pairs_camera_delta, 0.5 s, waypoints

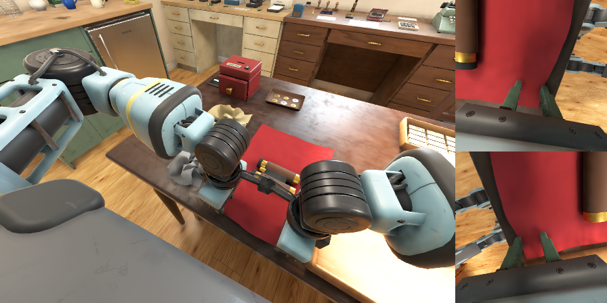R 129 190 374, -1 64 77, 53 -65 55, 36. L -7 127 430, 0 65 76, -53 65 -55, 36. Base. Head 25 50. Camera 424, 0 -64 -77

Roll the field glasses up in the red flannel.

R: position x=+1 y=+1 z=+6 grip=-10 | L: position x=+1 y=+1 z=+4 rotation rx=+0.1 ry=+0.0 rz=+0.0 grip=-10
